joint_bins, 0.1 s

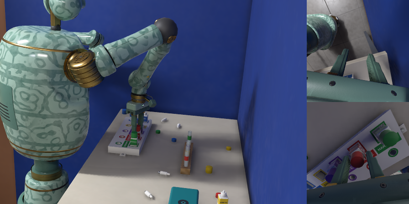R joints 125 15 -146 123 105 -42 172, 355 -135 79, -1 0 -100, -95 -33 1, 35. L joints 88 66 -83 120 124 -113 13, 401 301 176, 0 1 -100, 98 21 0, 40. Torso joints 371. Base. Camera -622 -1439 731, 60 74 -31, 79 -62 5

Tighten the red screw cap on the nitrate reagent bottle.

124 134 134 129 126 118 108 82 128 128 128 128 128 128 128 93 128 128 128 128
